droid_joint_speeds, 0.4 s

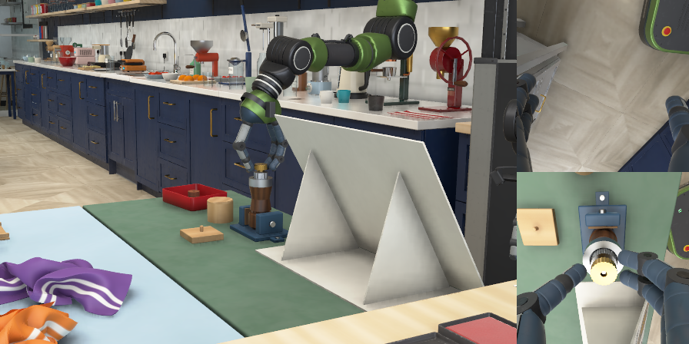R joints 9 10 80 -9 -51 -166, 590 -314 950, -1 -1 -100, -94 33 0, 32, tips 0 -25 146, 12 24 147, -12 24 146. L joints 0 19 50 0 -109 0, 477 221 849, 0 0 -100, -100 0 0, 126, tips 0 75 145, 12 -74 147, -12 -74 147. Torso joints 830. Base. Camera 1747 591 1204, -77 -61 -18, -62 79 0

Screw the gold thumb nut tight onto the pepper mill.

[0.01, -0.01, 0.01, 0.03, 0.00, -0.03, 0.76, 0.000, 0.006, 0.000, 0.000, -0.005, 0.000, 0.000, -0.006, 0.000, 0.00, 0.00, 0.00, 0.00, 0.00, 0.00, 0.00, 0.000, 0.000, 0.000, 0.000, 0.000, 0.000, 0.000, 0.000, 0.000, 0.000, 0.000, 0.000, 0.000]
